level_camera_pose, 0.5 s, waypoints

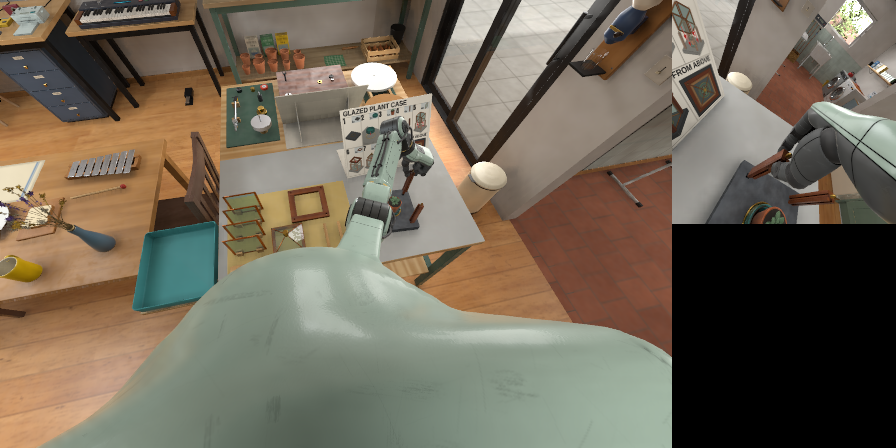R 304 758 626, 2 100 -5, 99 -2 10, 5, tips 20 38 149, 21 70 151, 8 54 76, -13 52 67. Camera 934, 0 89 46, 100 0 0
R576689406502600495599498510005t500500500i500500500m500500500r500500500

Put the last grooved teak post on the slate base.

R576691406502600496599498513000t500508498i502492497m500499500
